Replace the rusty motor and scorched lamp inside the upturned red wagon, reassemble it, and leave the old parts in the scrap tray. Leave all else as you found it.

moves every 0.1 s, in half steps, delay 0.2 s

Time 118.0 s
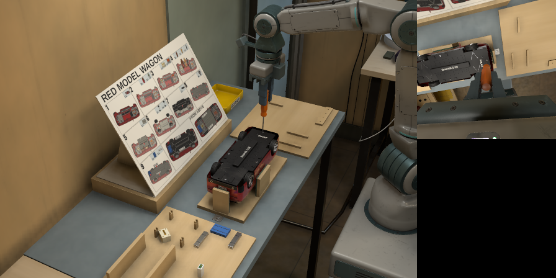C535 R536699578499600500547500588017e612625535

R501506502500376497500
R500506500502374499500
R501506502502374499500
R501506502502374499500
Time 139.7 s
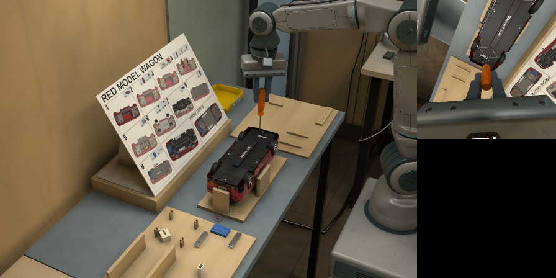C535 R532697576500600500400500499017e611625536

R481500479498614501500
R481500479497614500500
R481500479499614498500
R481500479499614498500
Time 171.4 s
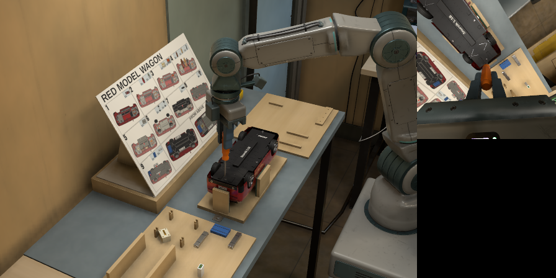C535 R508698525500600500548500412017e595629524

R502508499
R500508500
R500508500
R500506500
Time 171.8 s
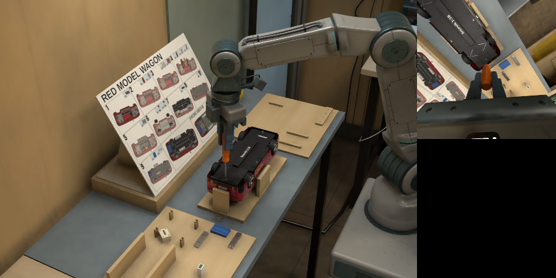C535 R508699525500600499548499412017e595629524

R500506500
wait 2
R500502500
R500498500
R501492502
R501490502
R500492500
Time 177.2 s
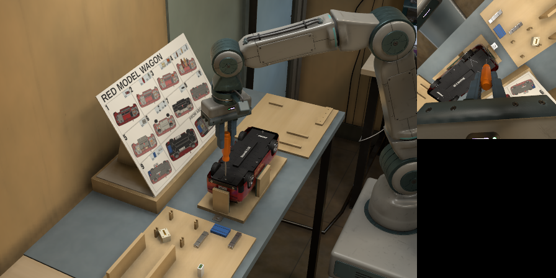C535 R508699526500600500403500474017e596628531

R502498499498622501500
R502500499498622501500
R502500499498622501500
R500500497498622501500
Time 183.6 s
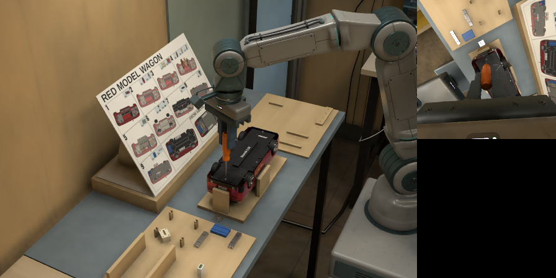C535 R509698526500600501453499588017e596628530

R499500498498622501500
R500500497498622501500
R500500500498624501500
R499498498498624501500
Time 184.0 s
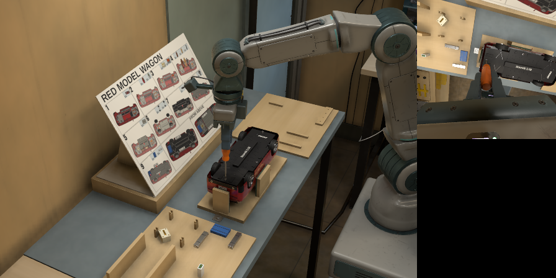C535 R509698525500600501529499596017e596628528

R497500500498622501500
R498500501498622501500
R498500501498624501500
R497500500498624501500
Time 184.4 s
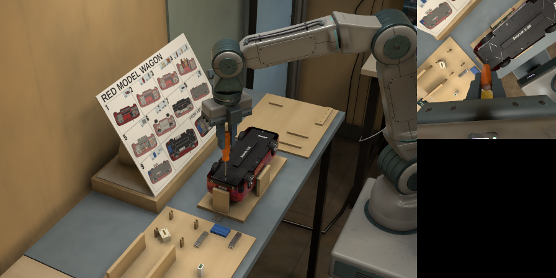C535 R508698525500600501596500527017e596628527

R498500501498622501500
R498502501498622501500
R500504503498614501500
R500506500500572500500
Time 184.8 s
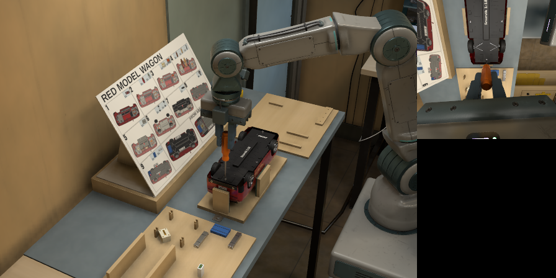C535 R508698525500600500581500441017e596628525

R500508500500520500500
R500506500500456500500
R502504499502406499500
R502504499502380499500
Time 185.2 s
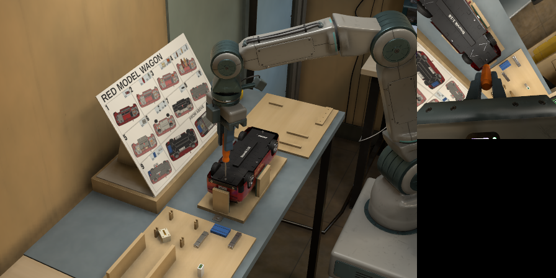C535 R508699525500600500553501415017e596628525

R502504499502376499500
R503504500502376499500
R503504500502374499500
R501504502500374497500
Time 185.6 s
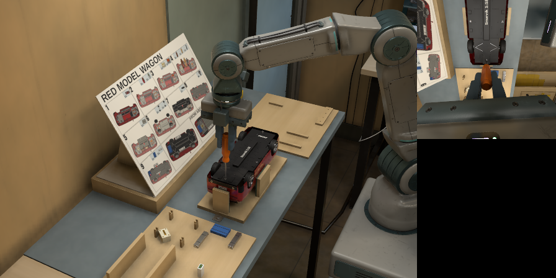C535 R508699525500600501598500483017e596628527

R501504502500376497500e497500500
R501504502502376499500
R503504500502374499500
R501504502502374499500
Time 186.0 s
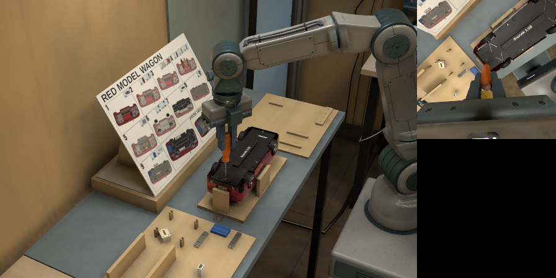C535 R509699525500600500575500566017e596628527

R501504502502376499500
R501504502502376499500
R500504503502374499500
R500504503500374497500
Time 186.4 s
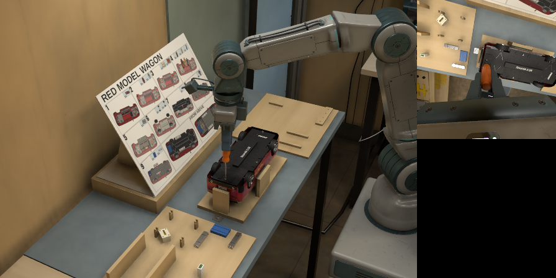C535 R509699526500600501495499600017e596628529

R498504501502376499500
R498504501502376499500
R500504500502374499500
R498504501502374499500
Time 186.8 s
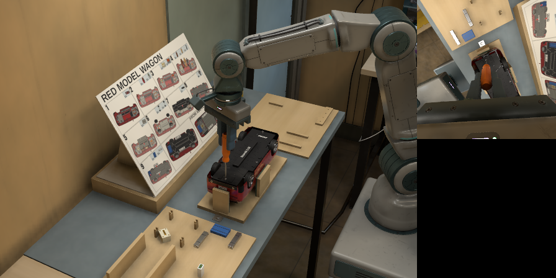C535 R509699526500600501419499558017e596628530

R500504500502374499500
R498504501502376499500
R499506498502376499500
R499506498500376497500
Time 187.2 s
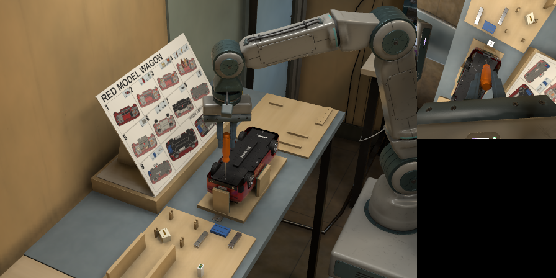C535 R508699526499600501404500472017e596628532

R499504498502382499500
R500498500502424499500
R500494500500478500500
R501492502500544500500
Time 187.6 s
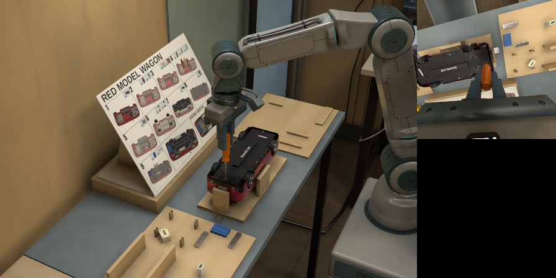C535 R508699526500600500450500414017e595628533

R501494502500594500500
R501498502498618501500
R503500500498622501500
R503500500498622501500
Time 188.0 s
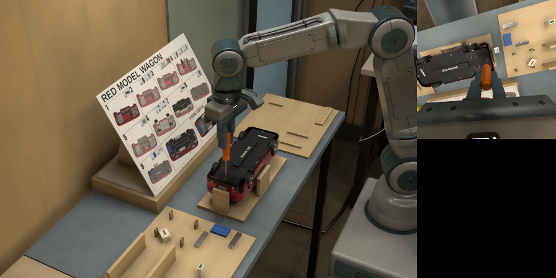C535 R508698526500600501424500435017e596628532

R502500499498622501500e501500486
R502500499498622501500
R502498499500622500500
R503498500499622498500
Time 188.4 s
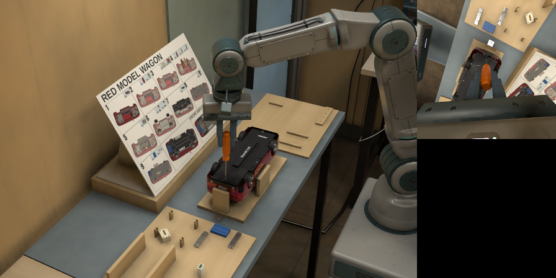C535 R508698526500600500400500507017e596628531

R502500499498622501500
R500500497498624501500
R502500499498624501500
R499500498498622501500
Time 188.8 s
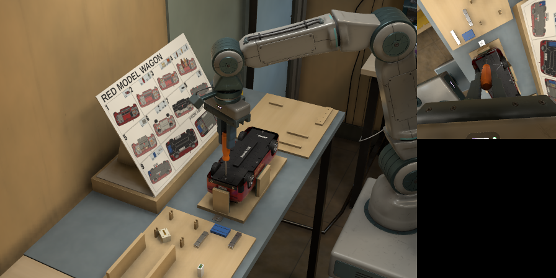C535 R509698526500600501453499588017e596628529

R500500500498622501500
R499500498498622501500
R499500498498624501500
R499498498498624501500
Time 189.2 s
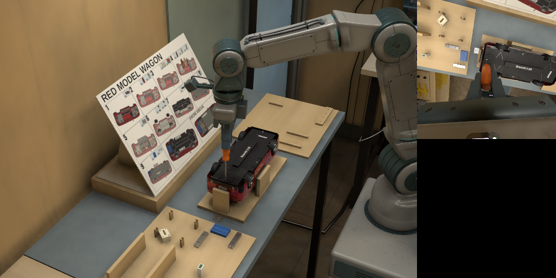C535 R509698525500600500539500592017e596628528

R499498498498622501500
R497500500498622501500
R498500501498622501500
R498500501498622501500
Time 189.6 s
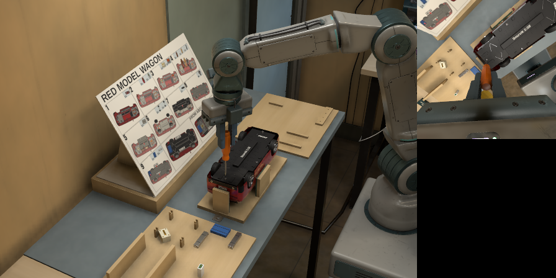C535 R508698525500600500593500537017e596628527

R498500501498624501500
R498502501500624500500e496502485
R500502503499614498500
R500502500498572501500
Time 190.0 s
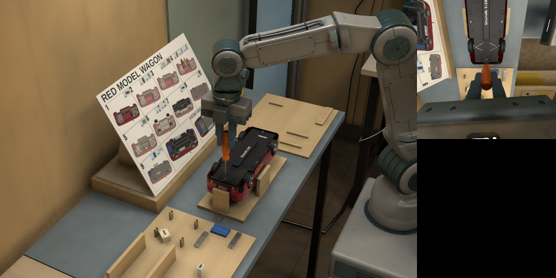C535 R508698525500600500580501441017e596628525

R500500503500528500500
R501500502
R500500500500500500500
hold
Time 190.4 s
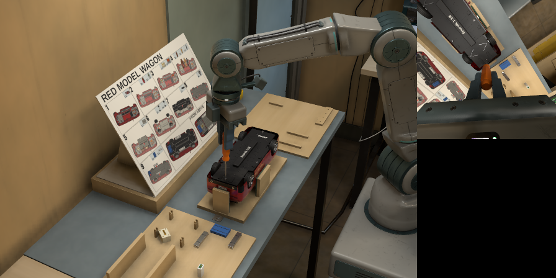C535 R508698526500600500548500412017e595628524

R500500500
R499506498
R497508497500492500500
R499506498500450500500
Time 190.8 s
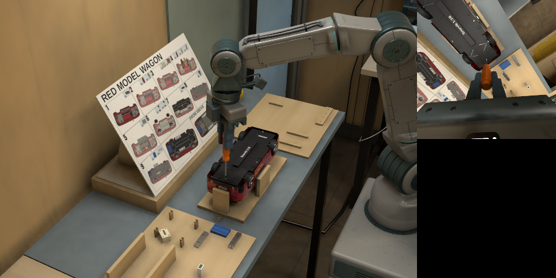C535 R508698525500600500548500412017e596628524

R499504498500406500500
R499504498500382500500
R500504497500376500500
R500504497500376500500
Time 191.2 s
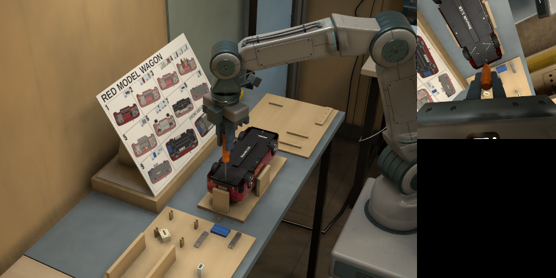C535 R508699525501600501581500442017e595628525

R500504497500376500500
R499504498500376500500
R500504500500376500500
R500504500499376498500
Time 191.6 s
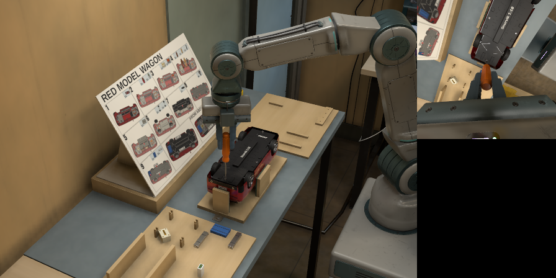C535 R508699525501600501596499527017e595628527

R500504500499374498500
R500504500500374500500
R500504500500376500500
R500504500500376500500
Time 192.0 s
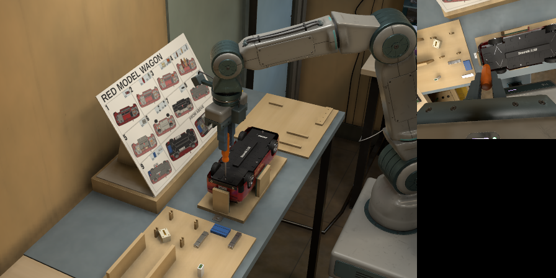C535 R508699525501600501538499592017e596628529

R500504500500376500500
R500504500500376500500
R497504500499376498500
R497504500500376497500
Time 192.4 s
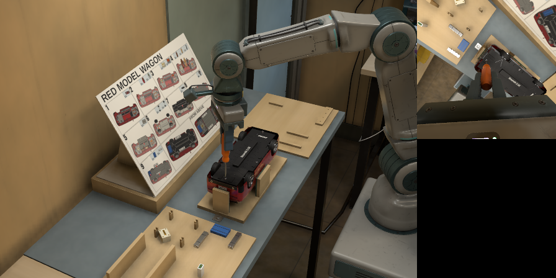C535 R509699526500600501452499588017e596628530

R497504500500376500500
R497504500500374500500
R497504500500374500500
R496504498500376500500e499502498
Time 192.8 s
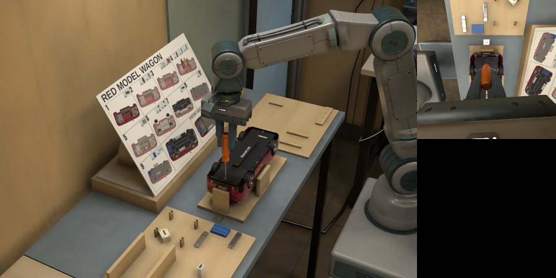C535 R508699526500600501401500517017e595628532

R497504497500376500500
R497506497500376500500
R497504500500384500500
R497498500500426500500
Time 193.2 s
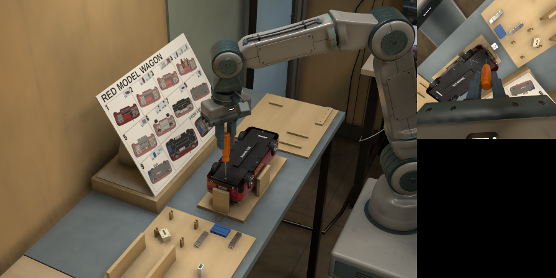C535 R508699526500600501418501442017e595628532

R499494498500478500500
R500492500498544501500
R501494502498594501500
R501498502500618500500
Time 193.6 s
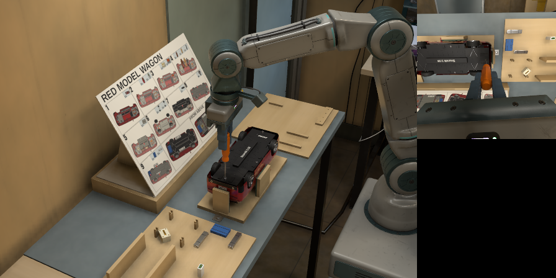C535 R508698525500600500456500410017e595628532

R503500500500622500500
R503500500498622501500
R503500500498622501500
R502500499498622501500
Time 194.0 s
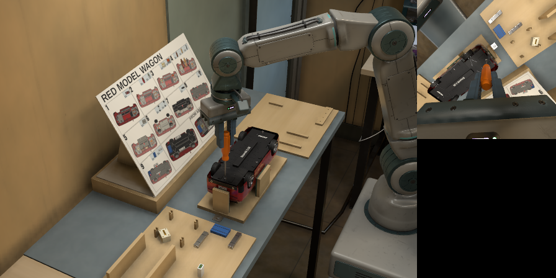C535 R508698526500600501407500463017e595628532

R502500499500622500500
R502498499500622500500
R502500499498624501500
R502500499498624501500
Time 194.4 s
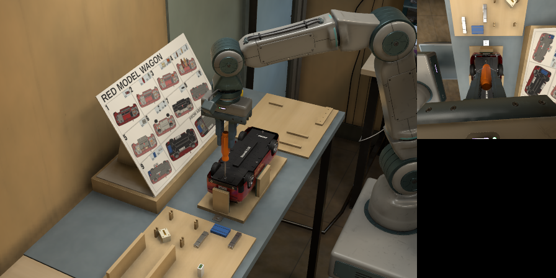C535 R508698526500600501419500559017e596628530

R500500497498622501500
R500500497498622501500
R500500497498622501500
R500498500498624501500
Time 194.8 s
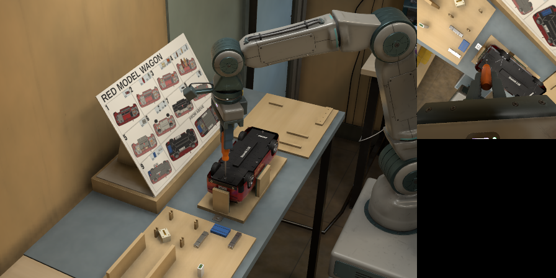C535 R508698525500600501496499600017e596628529

R497498500498624501500
R497500500498622501500e497500487
R499500498498622501500
R499500498498622501500
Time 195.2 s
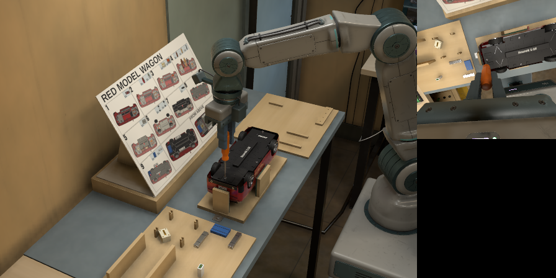C535 R508698525500600501576500565017e596628527

R498500501498622501500
R497500503498622501500
R498500501498624501500
R500502503498624501500
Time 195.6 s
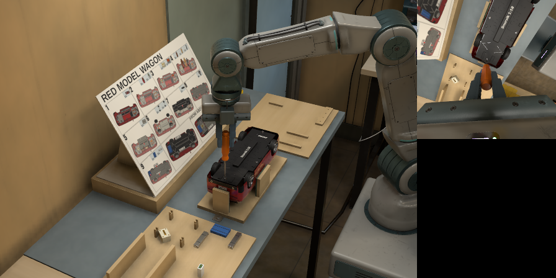C535 R508698525500600500598500482017e596628526

R500502503498614501500
R500506500500572500500
R500508500500520500500
R500508500500456500500
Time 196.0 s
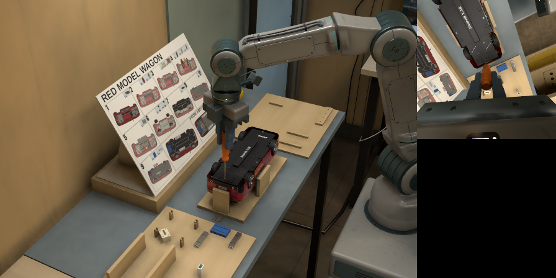C535 R508698525500600500552500415017e595628525

R500508500502404499500
R500508497502380499500
R502508499502376499500
R500508500502374499500
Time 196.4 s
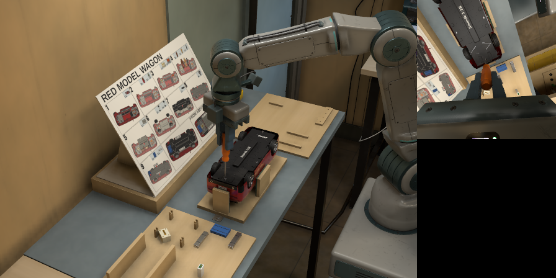C535 R508699525500600500574500433017e595628525

R500508500502374499500
R500508500500374500500
R500508500500376500500
R500508500500376500500
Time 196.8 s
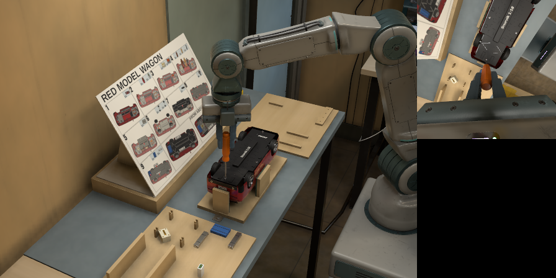C535 R508698525501600501596499527017e596628527

R498508501500374500500
R498508501500374500500
R498508501500374500500
R497508500500374500500
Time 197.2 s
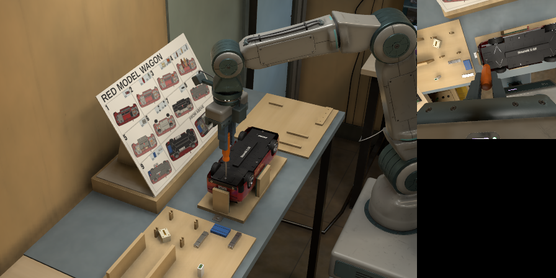C535 R509698525501600501539499592017e596628529

R497508500500374500500
R497508500500374500500
R498504501500374500500e500500500
R498504501499376498500
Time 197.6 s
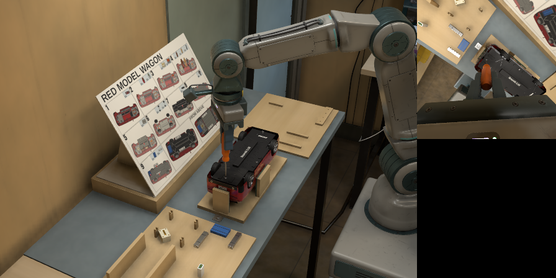C535 R508699525500600501462499592017e596628530

R497504500500376500500
R497504500500374500500
R497504500500374500500
R497504500500376500500
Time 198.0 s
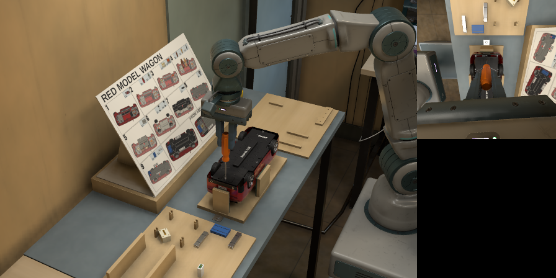C535 R508699526500600501401500517017e595628531

R497504500500376500500
R496504498500376500500
R496504498502384499500
R499504498500424500500
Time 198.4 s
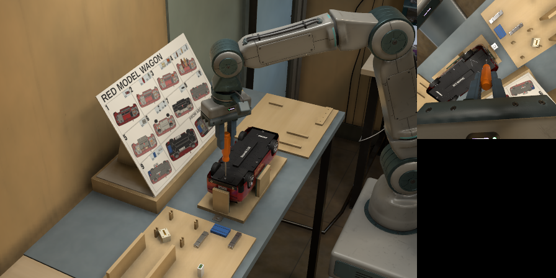C535 R508699526500600501425500433017e595628532

hold
R500504500498494501500
R499504498500498500500
R499504498500502500500
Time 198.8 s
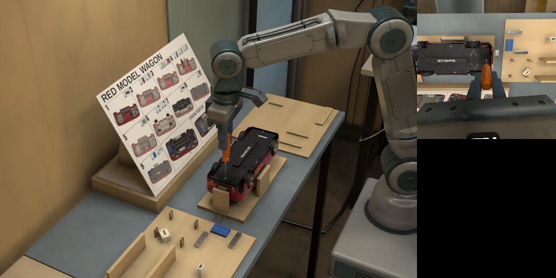C535 R508699526500600501461501408017e595628533

R501496502500518500500
R504490505498540501500
R509488508498572501500
R514494511498600501500
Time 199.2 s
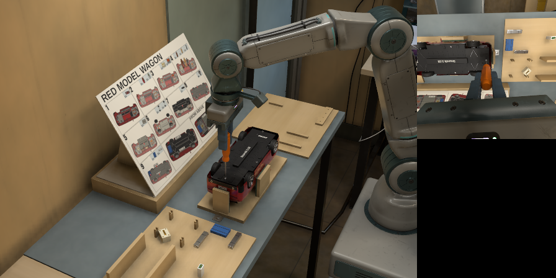C535 R508698526500600501453501412017e595628533

R516498513500612500500
R517500515500614500500
R516500513498616501500
R517500512498616501500
